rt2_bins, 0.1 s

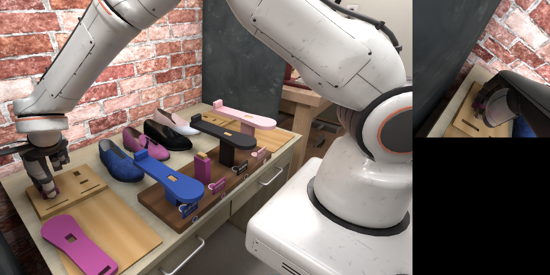R 706 364 44, 0 0 -100, 100 -3 0, 9, tips 22 52 176, 33 82 178, 10 82 178, -14 59 81, -31 59 73. Base. Camera 28 453 495, 60 -64 -48, -73 -68 0

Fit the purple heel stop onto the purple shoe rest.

0 128 128 130 128 128 128 255 128 128 128 128 128 128 128 128 128 128 128 128 128 128 128 128 128 128
